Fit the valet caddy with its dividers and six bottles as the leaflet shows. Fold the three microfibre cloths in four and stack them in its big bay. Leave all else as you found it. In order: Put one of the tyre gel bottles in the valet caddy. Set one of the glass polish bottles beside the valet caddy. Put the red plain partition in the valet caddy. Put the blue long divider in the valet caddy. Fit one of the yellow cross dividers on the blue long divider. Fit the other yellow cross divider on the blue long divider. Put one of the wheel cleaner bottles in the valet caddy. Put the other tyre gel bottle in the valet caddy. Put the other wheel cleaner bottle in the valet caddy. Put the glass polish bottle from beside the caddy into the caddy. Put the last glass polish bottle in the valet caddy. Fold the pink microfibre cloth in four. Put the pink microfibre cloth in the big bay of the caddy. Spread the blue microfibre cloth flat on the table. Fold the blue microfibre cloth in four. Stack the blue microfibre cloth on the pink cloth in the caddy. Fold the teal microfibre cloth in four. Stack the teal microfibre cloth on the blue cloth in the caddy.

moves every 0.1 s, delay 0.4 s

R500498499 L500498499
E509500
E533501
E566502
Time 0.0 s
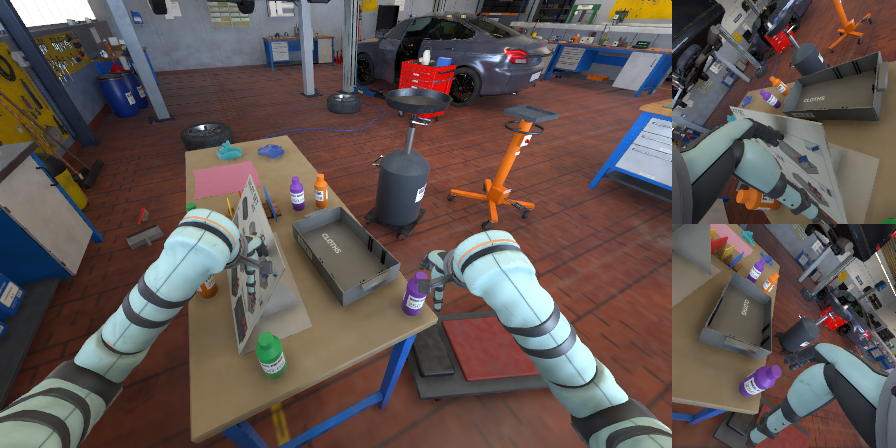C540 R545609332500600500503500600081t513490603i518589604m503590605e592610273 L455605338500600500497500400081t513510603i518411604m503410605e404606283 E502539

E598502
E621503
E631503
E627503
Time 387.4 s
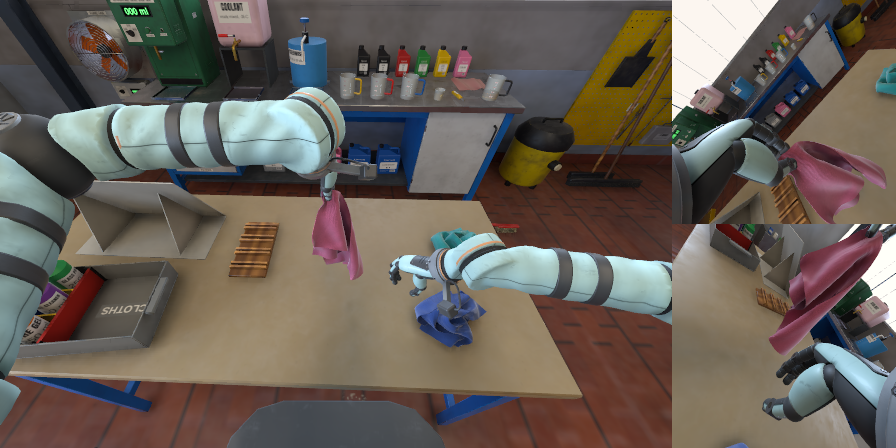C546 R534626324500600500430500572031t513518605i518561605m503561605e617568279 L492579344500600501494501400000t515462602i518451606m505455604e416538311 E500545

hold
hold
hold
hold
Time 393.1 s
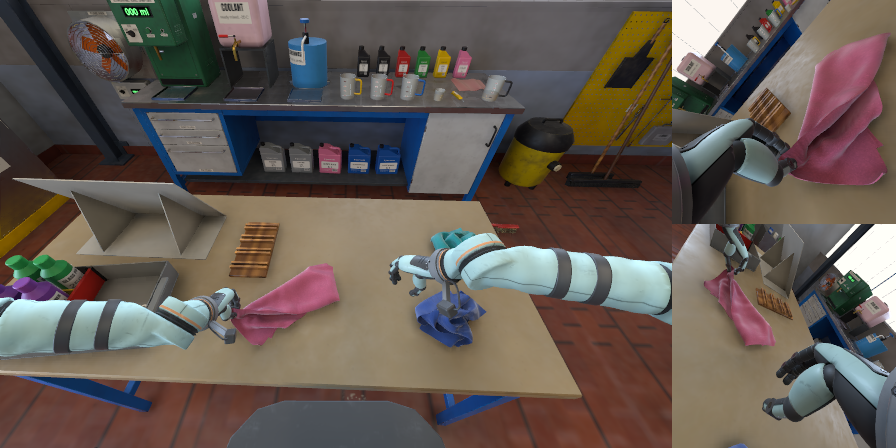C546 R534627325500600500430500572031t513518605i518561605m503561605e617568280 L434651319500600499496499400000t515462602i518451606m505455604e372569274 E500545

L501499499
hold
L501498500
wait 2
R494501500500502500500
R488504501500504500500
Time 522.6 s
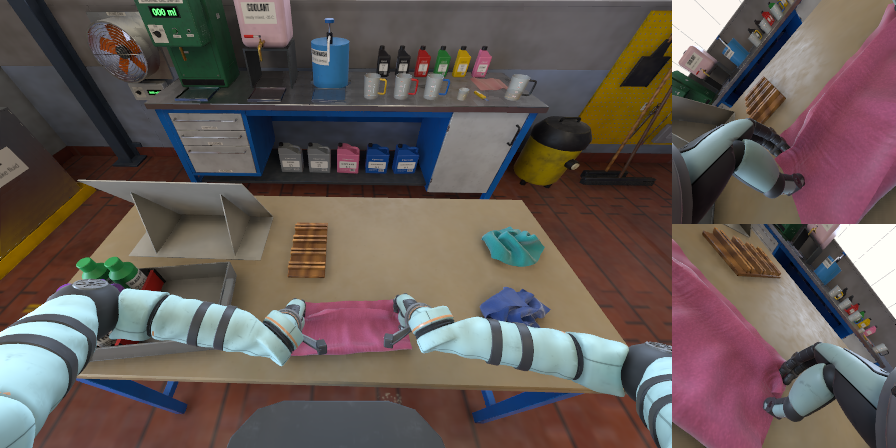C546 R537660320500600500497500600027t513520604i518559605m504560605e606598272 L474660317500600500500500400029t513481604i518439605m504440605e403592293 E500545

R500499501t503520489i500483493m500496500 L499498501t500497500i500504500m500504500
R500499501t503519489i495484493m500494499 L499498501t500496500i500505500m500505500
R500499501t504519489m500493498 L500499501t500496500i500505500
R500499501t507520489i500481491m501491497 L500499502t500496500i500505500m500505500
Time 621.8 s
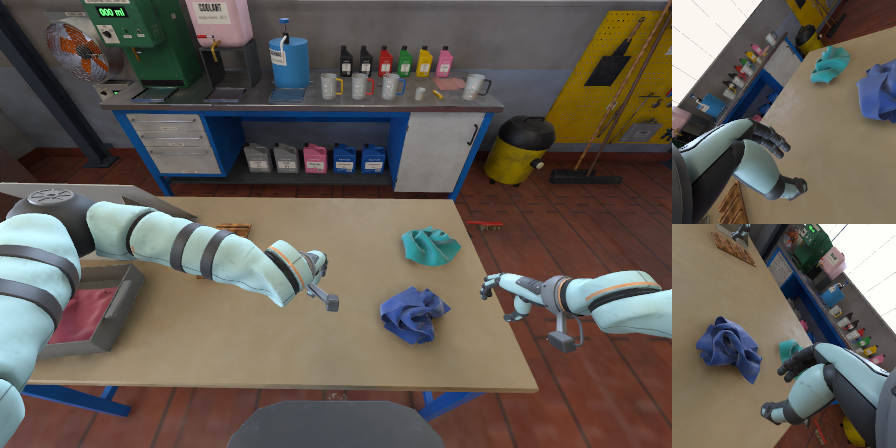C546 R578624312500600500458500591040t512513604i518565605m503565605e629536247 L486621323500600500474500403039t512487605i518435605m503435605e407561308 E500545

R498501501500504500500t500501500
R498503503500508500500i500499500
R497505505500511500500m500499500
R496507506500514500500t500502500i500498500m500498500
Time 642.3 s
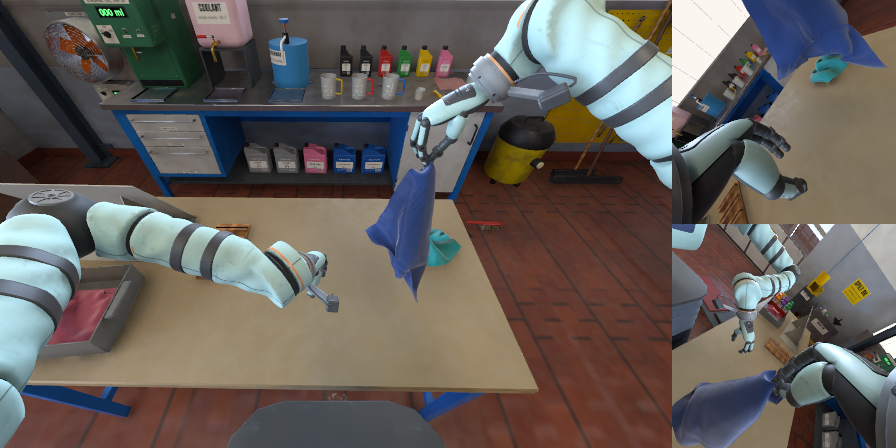C546 R535559345500600500400500509000t512539603i518545604m503543604e604544297 L486622323500600500474500403039t512487605i518435605m503435605e407561307 E500545

hold
hold
hold
hold
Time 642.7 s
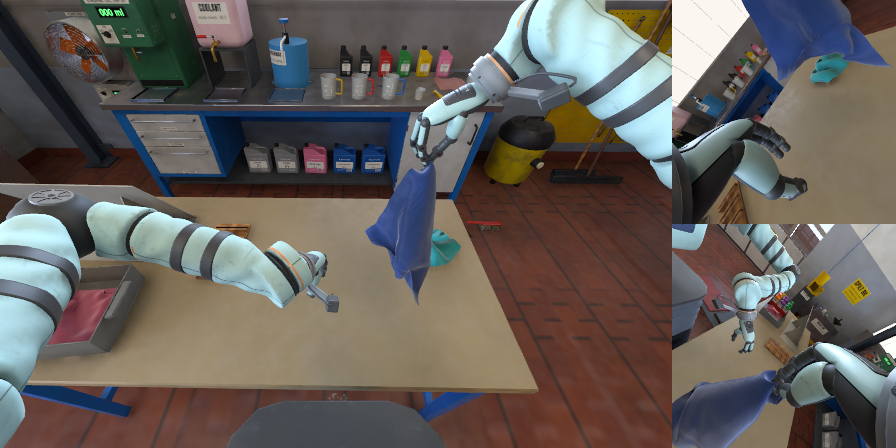C546 R535559345500600500400500509000t512539603i518545604m503543604e604544297 L486622323500600500474500403039t512487605i518435605m503435605e407561307 E500545

hold
hold
hold
hold
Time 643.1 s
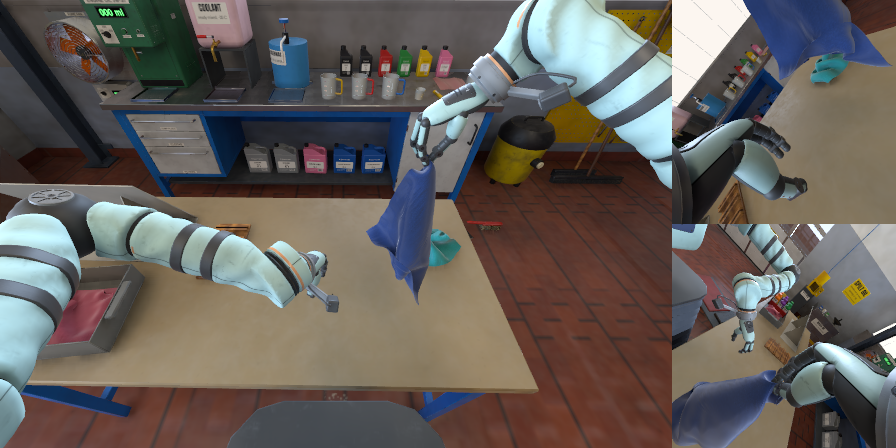C546 R535559345500600500400500509000t512539603i518545604m503543604e604544297 L486622323500600500474500403039t512487605i518435605m503435605e407561307 E500545

hold
hold
hold
hold
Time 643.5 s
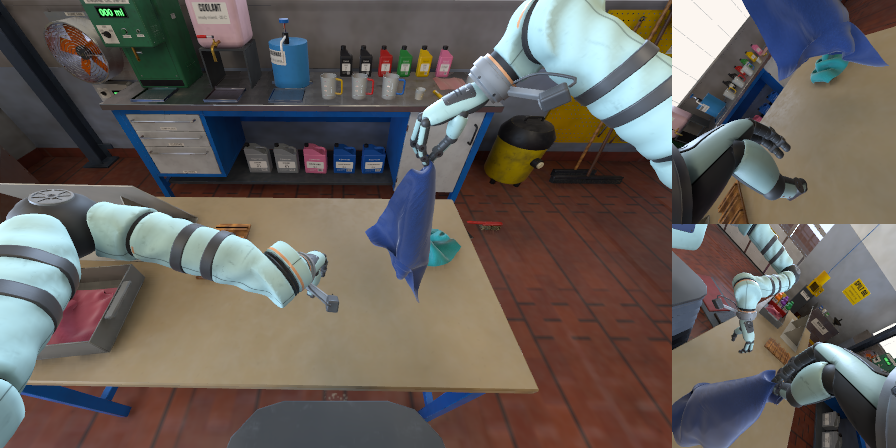C546 R535559345500600500400500509000t512539603i518545604m503543604e604544297 L486622323500600500474500403039t512487605i518435605m503435605e407561307 E500545

hold
R493499496 L498499499
R485499493 L496499499
R479499491 L494499499500499500500
R475499489 L493499499
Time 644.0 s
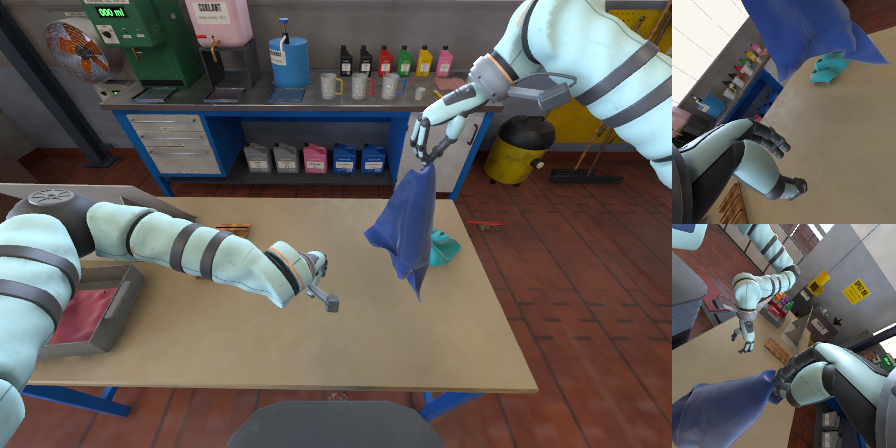C546 R535559345500600500400500509000t512539603i518545604m503543604e604544297 L486622323500600500474500403039t512487605i518435605m503435605e407561307 E500545

R473499488500499500500 L492499499
R471499487 L492500500500499500500
R471499487 L493500500
R472500488 L493499499
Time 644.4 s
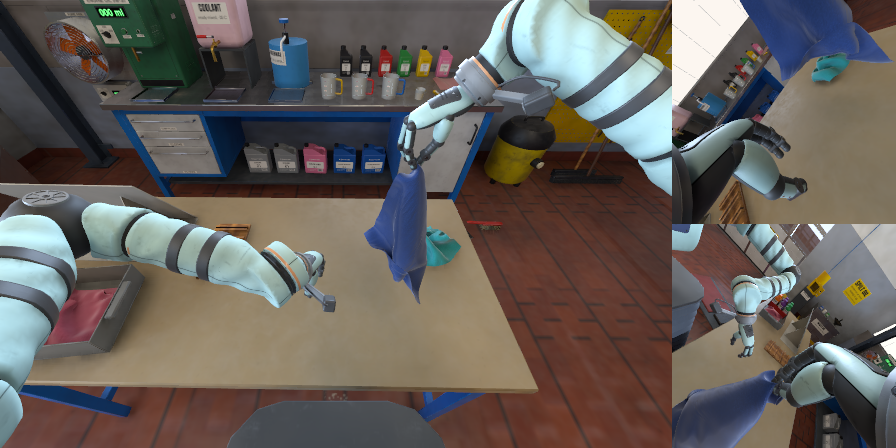C546 R529560342500600500400500509000t512539603i518545604m503543604e602544298 L484622323500600500475500403039t512487605i518435605m503435605e406561307 E500545

R472502488 L493499499500499500500
R475505488500500500500 L493500499
R487513490 L493500499500499500500
R500521493 L493499500t500499500m500501500
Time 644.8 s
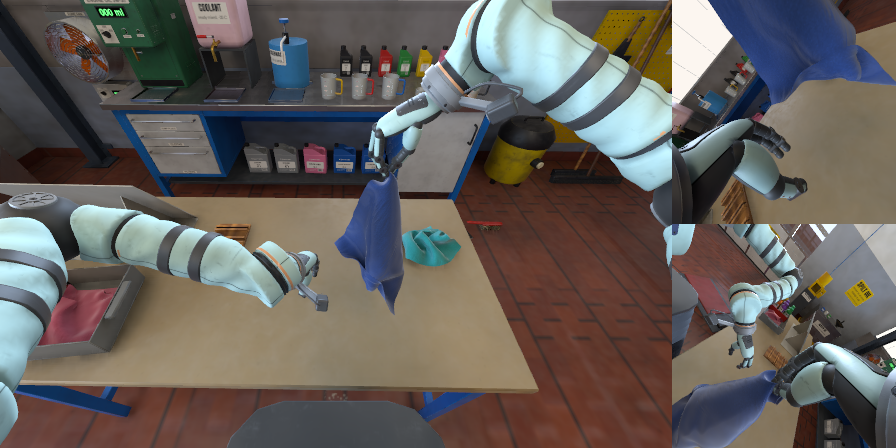C546 R516560337500600500400500508000t512539603i518545604m503543604e597544302 L481622324500600500476500403039t512487605i518435605m503435605e403561305 E500545

R512523497 L494499500
R518523499 L494499499500499500500
R520523500 L494499499
R519522501 L494499500i500501500
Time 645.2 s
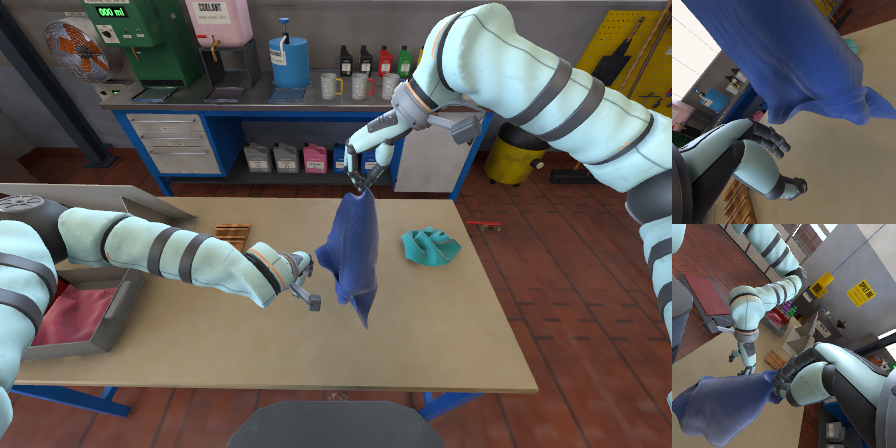C546 R508565333501600500400501508000t512539603i518545604m503543604e593545305 L478623324500600500477500403039t512487605i518435605m503435605e401561304 E500545

R517522501500501500500 L493500500500499500500
R517523500 L492500499
R517523500500501499500 L493499499501499500500
R517523501500502499500 L493499499
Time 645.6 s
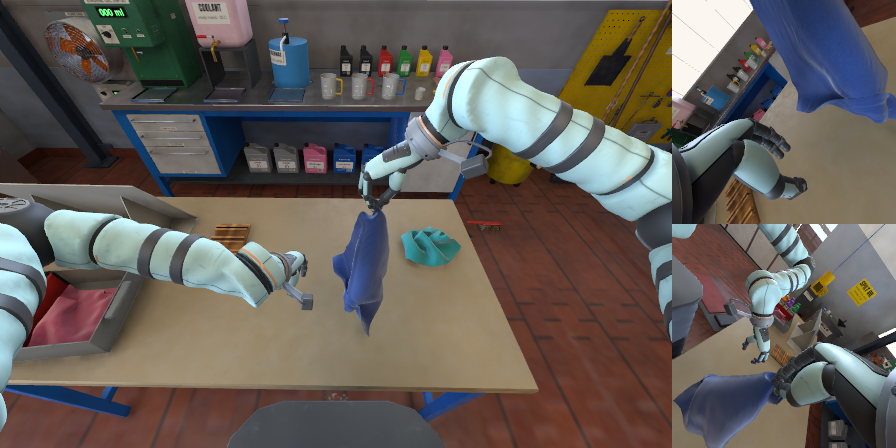C546 R515576333500600500400500508000t512539603i518545604m503543604e599553301 L475623324500600500478500402038t512486605i518435605m503435605e397560302 E500545

R517523501500502500500 L493500500500499500500
R517523501500502500500 L493500500
R517524501500502500500 L493499499
R516524501500502500500 L493499499500499500500
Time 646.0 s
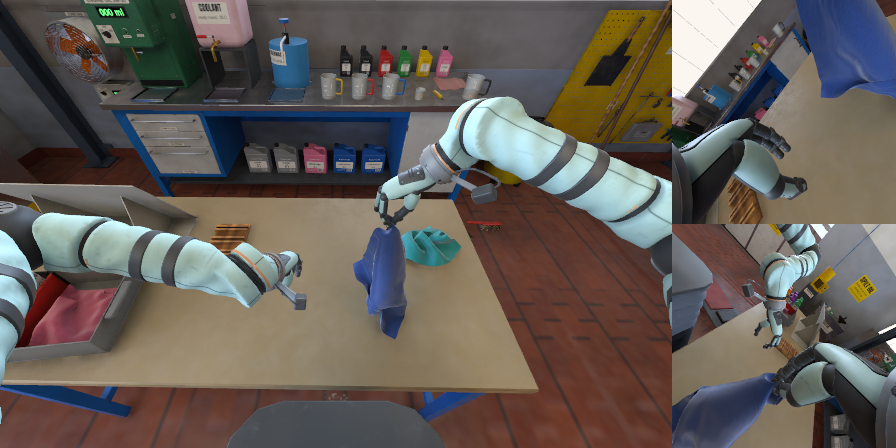C546 R523587334500600500401500510000t512539603i518545604m503543604e605559296 L472623324500600500479500402038t512486605i518436605m503435605e395560300 E500545

R516523501501502499500 L493500500
R516522501501503499500 L493500500500499500500
R517523501500504500500 L493499500
R518523500500504500500 L493499500500499500500t500499500i500501500
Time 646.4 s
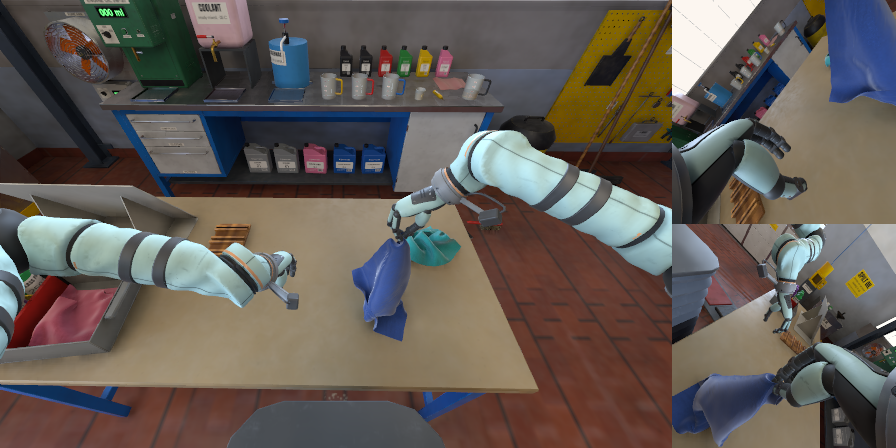C546 R532600335500600500401500514000t512539603i518545605m503543604e610567289 L468623324500600500481500402038t512486605i518436605m503435605e391560298 E500545

R519522500500505500500 L494500501m500501500
R519521500500506500500 L495501502500499500500
R518521500500507500500 L497502504500498500500
R519522501500508499500 L500502505500498500500
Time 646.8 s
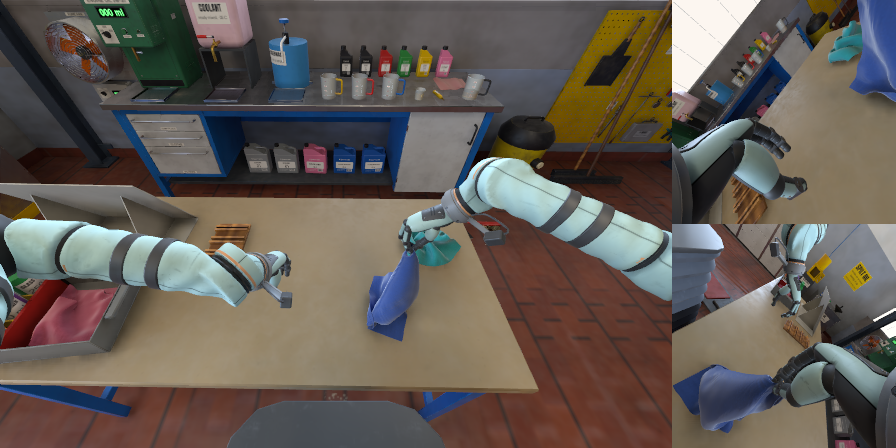C546 R539609336500600500402500519000t512539603i518545605m503543604e613570284 L466624325500600500482500402038t512486605i518436605m503435605e390559297 E500545

R520522501501507499500 L502502505
R519521500501507500500 L502502504500499500500
R516518499500507500500 L502501504
R514516499500506500500 L502500503501499500500
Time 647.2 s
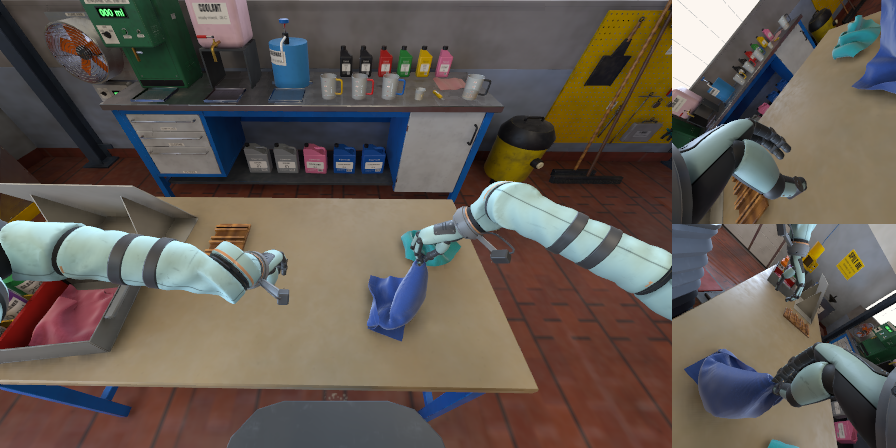C546 R548621337500600500405500530000t512539603i518545605m503543604e617575276 L464625327500600500484500401036t513485605i518437605m503436605e389560296 E500545

R511512500500504500500 L501500502
R508508500500503499500 L500500501500499500500
R504504499 L500500500
hold
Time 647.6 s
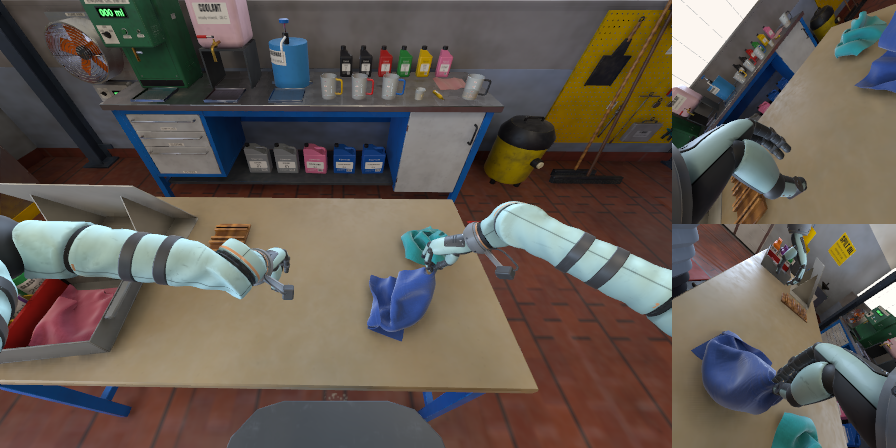C546 R555629337500600500408500538000t512539603i518545605m503543604e619578272 L465626329500600500485500401036t513485605i518437605m503436605e390561297 E500545

hold
hold
hold
hold
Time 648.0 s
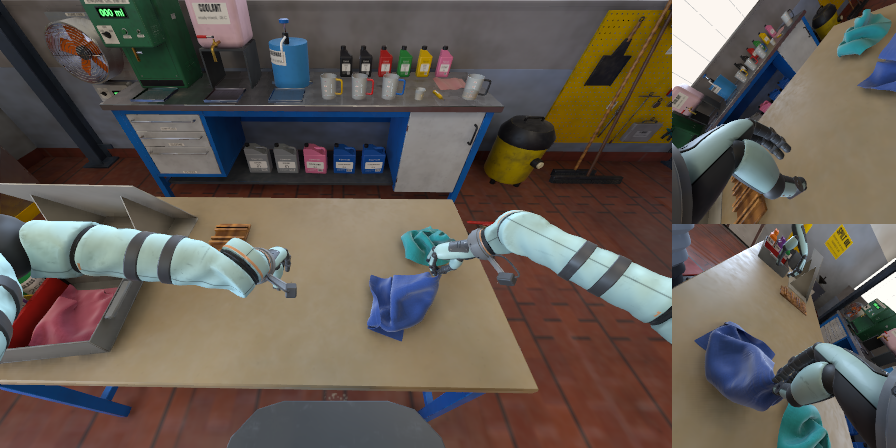C546 R558633338500600500409501542000t512539603i518545605m503543604e619579269 L466627330500600500487500401036t513485605i518437605m503436605e391561298 E500545

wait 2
L506500501500501500500e506499505
L513502503e513503509
L519503504500501500500e517506511
L523503505500502500500e520507512
L525504506501502500500e522508512
L526505505501502500500e524508512
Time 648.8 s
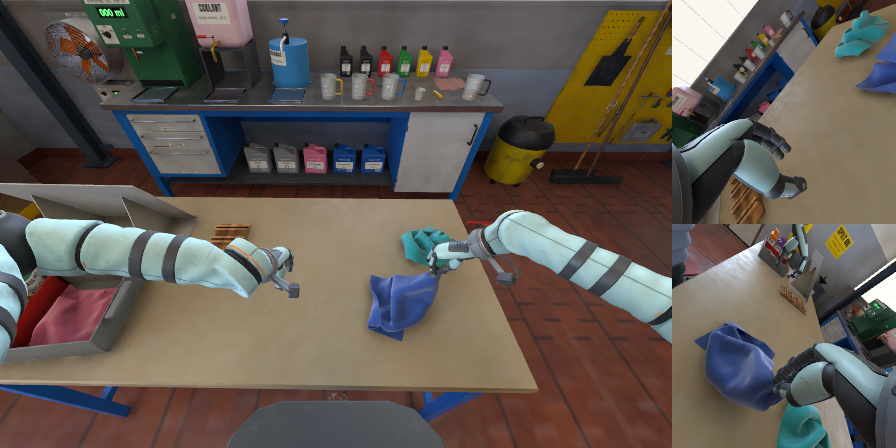C546 R558633338501600500409501542000t512539603i518545605m503543604e619579270 L468627331500600500486500401036t513485605i518437605m503436605e392561299 E500545

L527505505500503500500
L527505506500503499500t500499500
L526505506501502499500
L526505505501502500500
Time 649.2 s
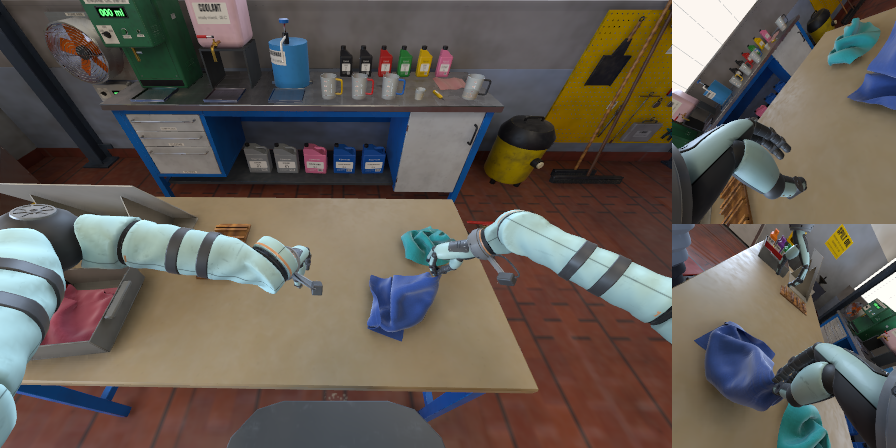C546 R558633337501600500409501542000t512539603i518545605m503543604e619579269 L478630333500600500483500401036t513485605i518437605m503436605e401564304 E500545

L526505505500502500500
L526505505500502499500m500501500
L526505506501502499500
L526505506501503500500
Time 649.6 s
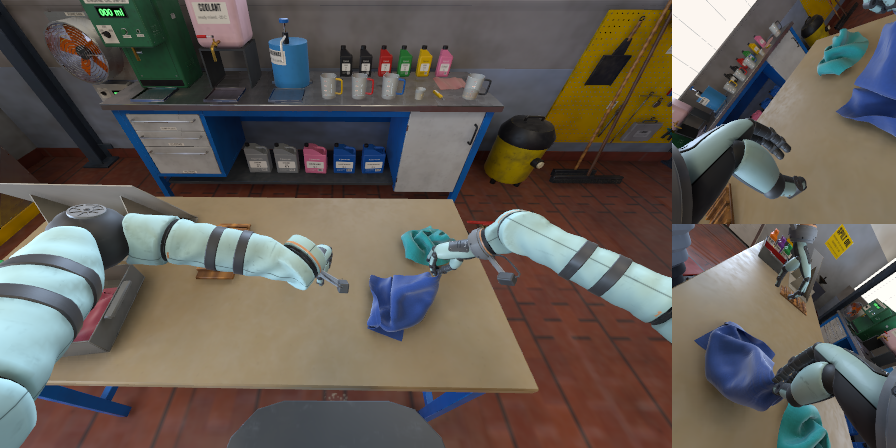C546 R558633337501600500409501542000t512539603i518545605m503543604e619579269 L490633336500600500479500402036t513485605i518437605m503436605e412568308 E500545

L526505505e527503503
L526506505500502499500
L525508505500502499500
L524511504501503499500i500501500
